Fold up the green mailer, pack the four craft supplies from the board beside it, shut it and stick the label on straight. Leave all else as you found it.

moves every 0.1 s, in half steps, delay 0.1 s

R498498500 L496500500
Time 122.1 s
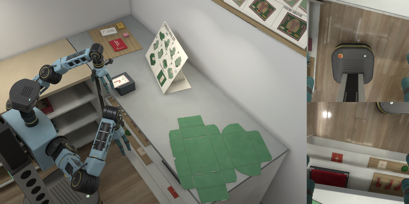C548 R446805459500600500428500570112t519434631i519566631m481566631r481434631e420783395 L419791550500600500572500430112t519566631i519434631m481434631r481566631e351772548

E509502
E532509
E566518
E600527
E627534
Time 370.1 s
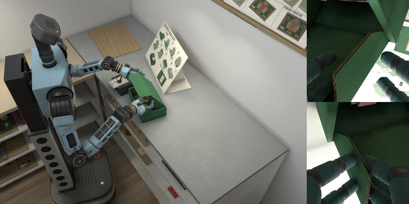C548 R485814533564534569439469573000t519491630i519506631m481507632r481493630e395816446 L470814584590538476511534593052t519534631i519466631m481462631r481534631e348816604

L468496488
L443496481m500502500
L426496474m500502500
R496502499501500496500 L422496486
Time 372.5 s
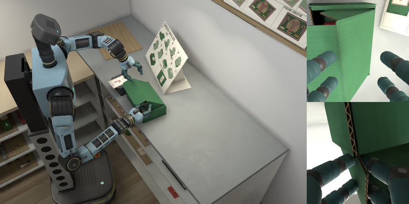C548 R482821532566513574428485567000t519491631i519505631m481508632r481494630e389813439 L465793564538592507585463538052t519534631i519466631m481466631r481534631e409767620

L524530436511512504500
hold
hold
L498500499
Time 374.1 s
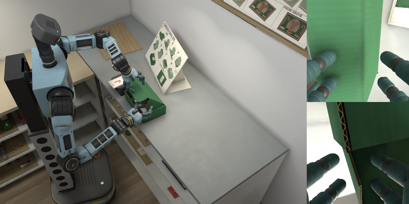C548 R478821529566513574427484567039t519470631i519525631m481526631r481475631e384812436 L466798553533593518581463545052t519534631i519466631m481466631r481534631e416760611

R456494434t500504501e475446424
R490496417t500502500e514428405
R520498401
R536498394m500499500
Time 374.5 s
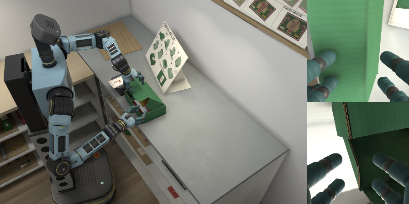C548 R472820518566513574427484567035t519474631i519526631m481526631r481475631e383801422 L466797553533593518581463546052t519534631i519466631m481466631r481534631e416760611

R542480398e566386409 L503514503
R545456408 L506534507e498502506
R547432421 L515552512497500503500
R548424428 L522560517494500511500
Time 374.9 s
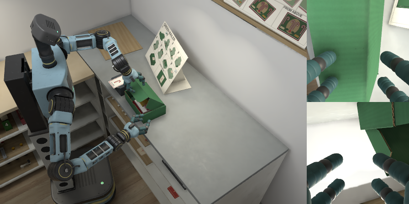C548 R479816500566513574427484567035t519475631i519526631m481525631r481475631e393781407 L467801553533593518581463546052t519534631i519466631m481466631r481534631e415761612

R539434448 L522558517489500517500
R524460470 L515556512488500521500i500499501
L501552503493500508500
L487550495505500487500
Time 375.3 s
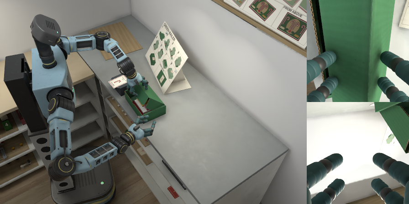C548 R486807492566513574427484567035t519475631i519526631m481525631r481475631e398770404 L470811555523596513584474548053t519534631i519466631m481466631r481534631e415765611

L478550490516500468500
L473550488524500460500
L474544488520500465500
L476534489513502477500t500499500i500502500
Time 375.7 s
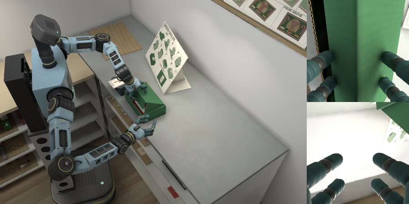C548 R486807492566512574427484567035t519475631i519526631m481525631r481475631e398770404 L467819554538590521578457545055t519535631i519464632m481465631r481535631e414768611

L481522493501502496500
L485510494489500517500t500496499i500505499m500505500r500494499
L489502496481500533500t500492499i500509498m500509499r500488498
L493500497476500540500
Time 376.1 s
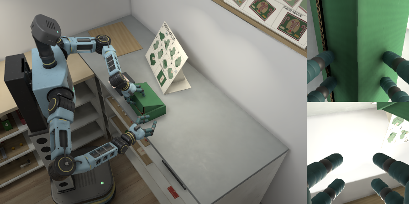C548 R486807492566512574427484567035t519475631i519526631m481525631r481475631e397770404 L465822552539590521578456544054t519536631i519465631m481466631r481536631e414770611

L494502500476500542500t500493499i500507499m500507499
L494508500476500542500t500494499i500507499m500507499r500491499
L494516500476500542500t500494499i500507499m500506499
L494522498476500542500t500496500i500504500m500504500r500494500
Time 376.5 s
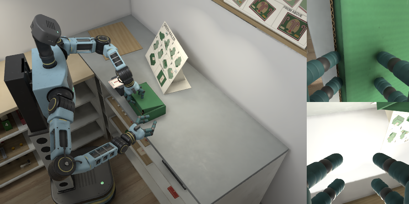C548 R486807492566512574428484567035t519475631i519526631m481525631r481475631e397770404 L464823552515598508586482548038t519528630i519474630m481474630r481528630e413771611

L496522499479500533500m500502500r500496500
L496514500488500521500t500502501i500496501m500497501r500501501
L497488503495500507500t500507501i500493501m500492501r500505501
L495456502501500498500i500492501r500506501
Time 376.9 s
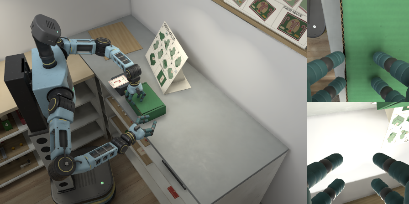C548 R486807492566512574428484567035t519475631i519526631m481525631r481475631e397770404 L463826551497600498587503549035t519526630i519475630m481476630r481526630e413773610

L494426511502500494500m500494500r500505500
L489408519504500495500t500504500i500495500m500494500r500505500
L484400530i500496500m500496500r500504500
L479394539e493442536
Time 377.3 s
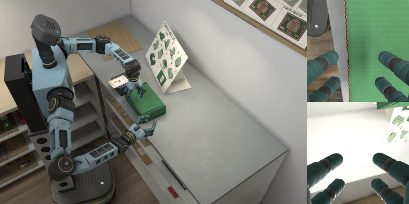C548 R486807492566512574427484567035t519475631i519526631m481525631r481475631e397770404 L462815553500600499587500549049t519533631i519468631m481468631r481532631e414767613

L482412536500500500500e491442535
L486444525
hold
hold
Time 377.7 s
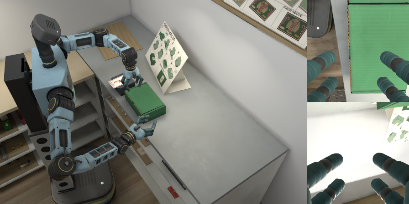C548 R486807492566512574427485567035t519475631i519526631m481525631r481475631e398769404 L460801558501600499587500549052t519534631i519466631m481466631r481534631e412760617

hold
hold
hold
hold
R495496502 L497500503
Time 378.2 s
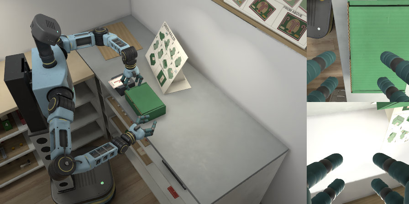C548 R486807492566512574427484567035t519475631i519526631m481525631r481475631e398769404 L460801558500600499587500549052t519534631i519466631m481466631r481534631e413760617

L496500505
hold
hold
hold
hold
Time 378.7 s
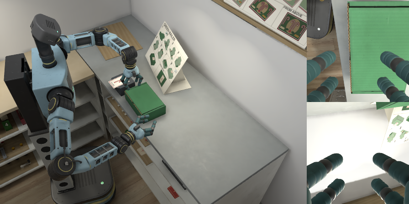C548 R486806492566512574427484567035t519475631i519526631m481525631r481475631e397770404 L459801558500600499587500549052t519534631i519466631m481466631r481534631e412760618

hold
Re513486499
Re525470496
Re534456496
Re537456499 Lt500498500i500502500m500502500r500498500
R490500520508504507500 L512502513t500495500i500505500m500505500r500495500
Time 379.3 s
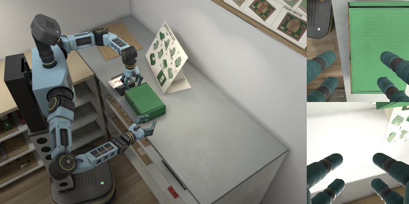C548 R486806492566512574427484567035t519475631i519526631m481525631r481475631e402764403 L459801558500600499587500549052t519534631i519466631m481466631r481534631e412760618

R482506542515510516500e538492508 L534506528
R473512560522516526500e514538509 L552508543t500495500i500505500m500505500r500495500
R469514572525518531500e493580519 L562510551t500495500i500505500m500505500r500495500
R456518595534520540500e486614531 L579512562i500505500m500505500r500495500
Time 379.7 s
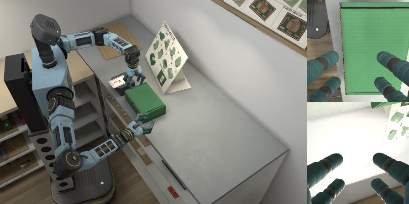C548 R483808498570512571434472570035t519475631i519526631m481525631r481475631e405768405 L465802563499600499587501549042t519529631i519471631m481471631r481529631e413759617

R444520620544522548500e495636554 L595514572t500495500i500505500m500505500r500495500
R431524639550524555500e499648577 L578512561t500495500i500505500m500505500r500495500
R424524647552526560500 L545508538i500505500m500505500r500495500
R413522642550524559500 Lt500496500i500505500m500504500r500495500
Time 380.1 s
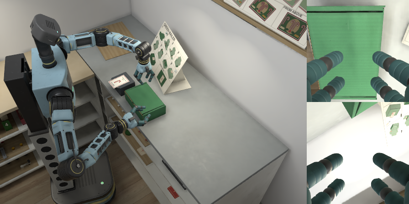C548 R475812517576515564456439566035t519475631i519526631m481525631r481475631e403792416 L479805573499600499587502549031t519523631i519476631m481476631r481523631e415758613

R402516636549524557500 Lt500496500i500504500m500504500r500495500
R393512626546524554500 Lt500496500i500504500m500504500r500495500
R389508621545524551500e415590641 Lt500496500i500504500m500504500r500495500
R387506614543524550500 Lt500496500i500504500m500504500r500495500
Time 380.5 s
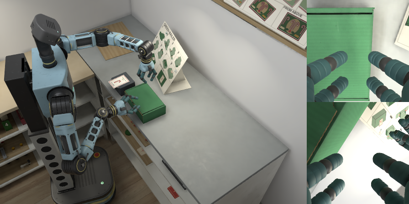C548 R459815540579523558489414549035t519475631i519526631m481525631r481475631e392813438 L480805574500600499587500549022t519519631i519481631m481481631r481518631e415758613

R385506608542522548500 Lt500496500i500504500m500504500r500495500
R387510603536520541500 Lt500496500i500504500m500504500r500495500
R389516597529516532500 Lt500496500i500504500m500504500r500495500
R395524591520510520500e434500584 Lt500496500i500504500m500504500r500495500
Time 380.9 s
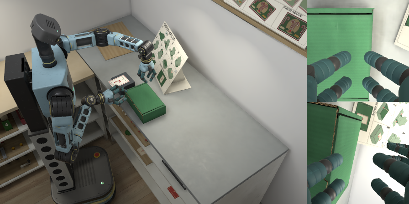C548 R440817558579531553519406527035t519475631i519526631m481525631r481475631e375818460 L480805574500600499587500549013t519514631i519485631m481485631r481512631e415758613

R399532586512504513500e452496570 L498498499t500496500i500504500m500504500r500495500
R403538583508502507500e465494564 Lt500496500i500504500m500499500r500495500
R408540579504500506500 Lt500496500i500504500r500495500
R431530558503500503500 Lt500496500i500499500
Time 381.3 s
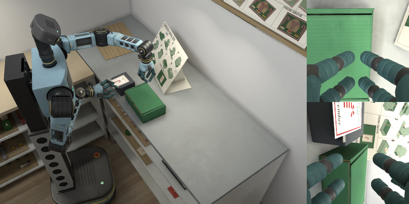C548 R424822573579533552527406519035t519475631i519526631m481525631r481475631e367817471 L480805574500600499587500549004t519509631i519490631m481488631r481507631e415758613

Lt500496500
Lt500495498i500508497m500509497r500492496
R498500499 Lt500488493i500522489m500522490r500480488
Lt500481487i500533479m500533480r500470478
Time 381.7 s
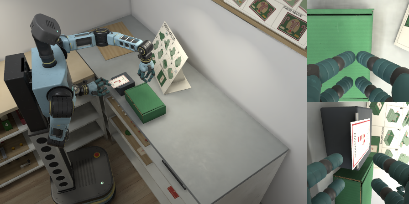C548 R417825579578534552528406518035t519475631i519526631m481525631r481475631e366817474 L480805574500600499587500549000t519505630i519491630m481489630r481502630e415758613

Lt500484491i500527484m500527485r500476484
Lt500492495i500517491m500516492r500485491
Lt500499499i500507497m500506497r500495497
R500500496 L500498496t500503501i500501500m500500499r500501500
R501502496 Li500500499
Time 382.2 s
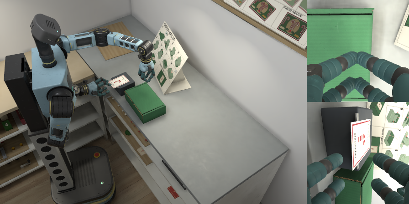C548 R417825579578534553528406518035t519475631i519526631m481525631r481475631e366817474 L480805574500600499587500549000t519505629i519494630m481491630r481502630e415758613

Lt500501500r500500499
Li500501499m500501500r500499499
Lt500499501i500500502m500499502r500503502
R499498497 Lt500500501r500503501
Lt500499501i500500501m500500501r500502501
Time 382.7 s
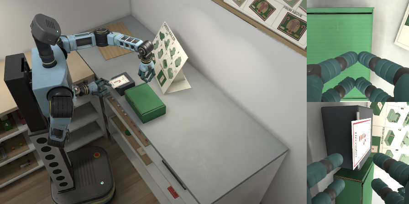C548 R418826578578534553528406518035t519475631i519526631m481525631r481475631e366817474 L480805574500600499587500549000t519507631i519492631m481489631r481505631e415758613

Re513504499 Li500502500m500503500
Re539510500 Lt500498500i500503500m500504500r500499500
Re564516500 Lm500504500
Re578516502 Lm500504500r500501500
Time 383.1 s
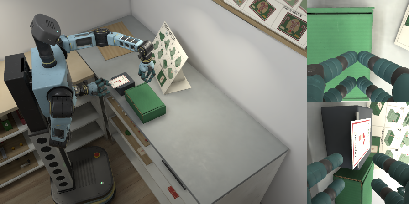C548 R417825578578534553528406518035t519475631i519526631m481525631r481475631e371818474 L480805574500600499587500549000t519507631i519493632m481491631r481506631e415758613

R499504508e570512511 Lt500495498i500509496m500507497r500493497
R501512526e545504528 Lt500496498i500507497m500505498r500495498
R505518538e524500539
R512520543
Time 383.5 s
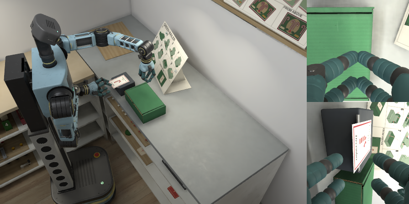C548 R418827582578534552528406518035t519475631i519526631m481525631r481475631e380819477 L480805574500600499587500549000t519506631i519494632m481493631r481506631e415758613

R518514537 Li500505497
R525510531e521496529
R523506519e526498521 Lt500497498
R515502510 Lt500498499
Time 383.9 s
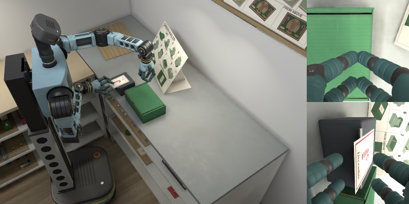C548 R422829588578534552528406518035t519475631i519526631m481525631r481475631e383819483 L480805574500600499587500549000t519506631i519493631m481493631r481506631e415758613

Li500505498
hold
Lm500503498
Lr500496498
Rt500504500i500495500m500495500r500505500
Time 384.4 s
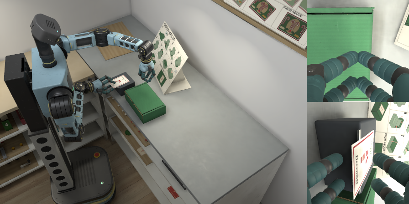C548 R423829588578534553528406519035t519475631i519526631m481525631r481475631e384819483 L480805574500600499587500549000t519506631i519494631m481492631r481505631e415758613

hold
Rt500504500i500495500m500495500r500505500 Li500504498
Rt500504500i500495500m500495500r500505500
Rt500504500i500495500m500495500r500505500
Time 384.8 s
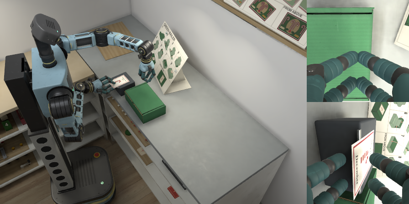C548 R423830588578534553528406519025t519479631i519521631m481520631r481480631e384819483 L480805574500600499587500549000t519506631i519494631m481492631r481505630e415758613

Rt500504500i500495500m500495500r500505500 Lt500498499
Rt500504500i500495500m500495500r500505500
Rt500504500i500495500m500495500r500505500
Rt500504500i500495500m500495500r500505500
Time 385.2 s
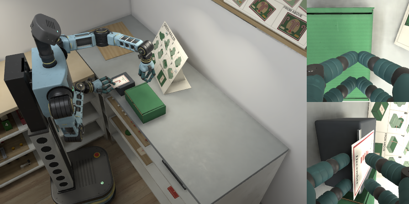C548 R423830588578534553528406519015t519484631i519515631m481514631r481485631e384819483 L480805574500600499587500549000t519506631i519494631m481492631r481505630e415758613

Rt500504500i500495500m500495500r500505500
Rt500504500i500495500m500495500r500505500
Rt500504500i500495500m500495500r500505500
Rt500504500i500495500m500495500r500505500
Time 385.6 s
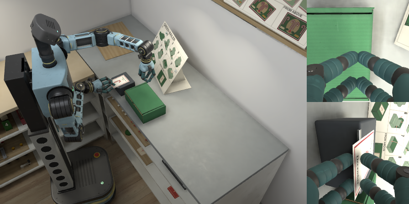C548 R423830588578534553528406519005t519489631i519509631m481509631r481491631e384819483 L480805574500600499587500549000t519506631i519494631m481492631r481505630e415758613

Rt500504500i500495500m500495500r500505500
R497498497t500504500i500496500m500499500
R488494491t500504500i500499499r500502499
R480486484501500498500t500502499i500495498m500494498r500505498
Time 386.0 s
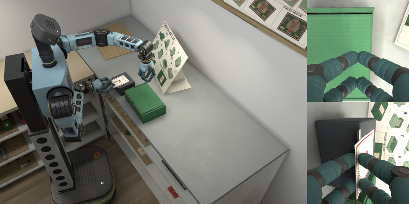C548 R422829588578534553528406518000t519492631i519507632m481508632r481493632e384819483 L480805574500600499587500549000t519506631i519494631m481492631r481505630e415758613

R475472476505500493500t500504497i500490495m500489495r500510495
R477458470509500486500t500507496i500485493m500485493r500514493
R495446468514500480500 Lt500499499
R517442466515502476500i500488494
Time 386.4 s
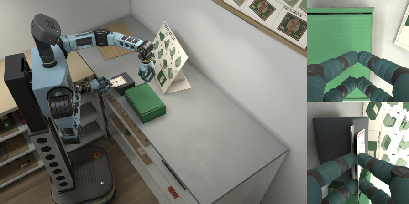C548 R419823584580527554523404515000t519493630i519505631m481506631r481494631e383819479 L480805574500600499587500549000t519507631i519494631m481492631r481505630e415758613

R543448459514504480500 Li500503498
R565458452509506488500 Lt500498499i500503498r500497498
R580466447504508495500 Lm500503498
R587472445500508500500
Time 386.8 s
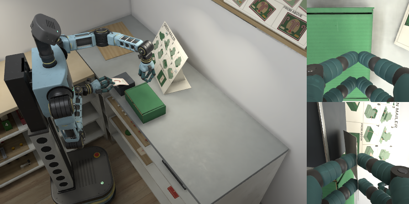C548 R429816576583517553515402509000t519493630i519505631m481506631r481494631e388820472 L480805574500600499587500549000t519507630i519494630m481492630r481505630e415758613

R592478443497508501500e541498460 Lr500497499
R593484439497506503500e545496455 Lm500503499
R595488435497504503500e547492449
R595492433498504506500e544490444
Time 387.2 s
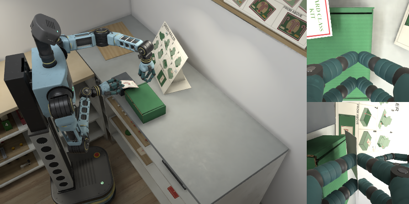C548 R444813567584520550517402510000t519493630i519505631m481506631r481494631e395820464 L480805574500600499587500549000t519507630i519494630m481492630r481505630e415758613

R596496431498502506500e545486442
R597500430498502506500e546482440
R595502429496502505500e547478438
R590502431496502505500
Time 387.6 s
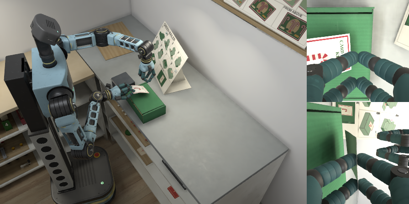C548 R461813555584523550521403511000t519493630i519505631m481506631r481494631e403817454 L480805574500600499587500549000t519507630i519494630m481492630r481505630e415758613

R563500451 Li500504499
R533500474
hold
hold
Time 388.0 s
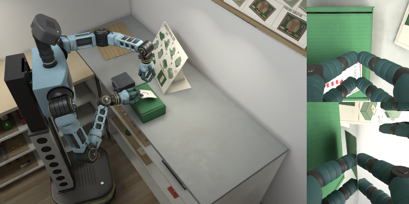C548 R469813549583525549522403512000t519493630i519505631m481506631r481494631e406814449 L480805574500600499587500549000t519507630i519494631m481492630r481505630e415758613

hold
Lm500504499
hold
R498502499 L500502496
R497514501 L505518481
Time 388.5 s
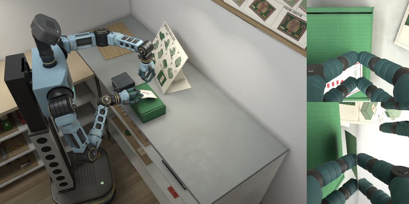C548 R469813549584525549522403512000t519493630i519505631m481506631r481494631e406814449 L480805574500600499587500549000t519507630i519494631m481492631r481505630e415758613

R497526503 L512538462
R494536500 L520552448
R491538496499500502500 L522558440
R488538493498500506500 L522560440
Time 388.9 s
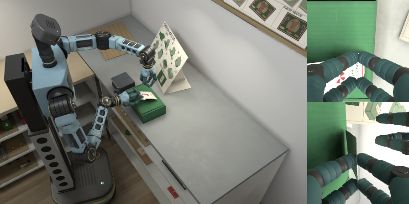C548 R469818549584525549522403512000t519493630i519505631m481506631r481494631e404815449 L483812566499600499587501549000t519507630i519494631m481492631r481505630e418761606

R486536493494500511500 L520558446
R487524495i500490495m500486492 L514538463
R493512497 L507520481
hold
